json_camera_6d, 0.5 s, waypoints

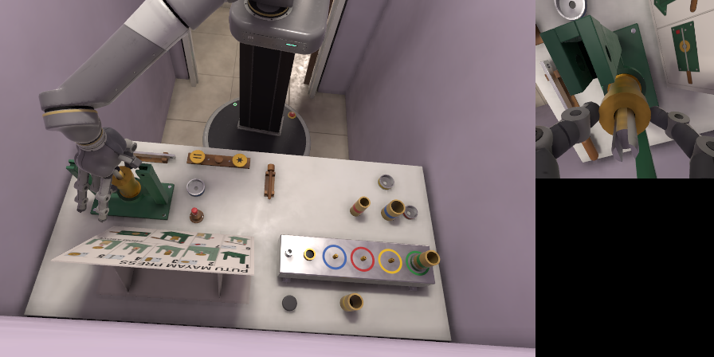R -388 -8 845, -8 42 90, -40 81 -42, 53, tips 0 -39 175, 30 114 165, 0 37 177, -30 114 165. Base. Camera 1771, 8 -42 -90
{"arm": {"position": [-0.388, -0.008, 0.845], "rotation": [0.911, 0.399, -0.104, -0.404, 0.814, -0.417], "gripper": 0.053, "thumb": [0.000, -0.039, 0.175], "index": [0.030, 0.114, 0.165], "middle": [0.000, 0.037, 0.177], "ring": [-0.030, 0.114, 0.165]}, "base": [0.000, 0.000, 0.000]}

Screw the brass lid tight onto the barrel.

{"arm": {"position": [-0.387, -0.008, 0.845], "rotation": [0.609, 0.739, -0.289, -0.789, 0.526, -0.318], "gripper": 0.056, "thumb": [0.000, -0.042, 0.175], "index": [0.030, 0.115, 0.164], "middle": [0.000, 0.039, 0.178], "ring": [-0.030, 0.115, 0.165]}, "base": [0.000, 0.000, 0.000]}
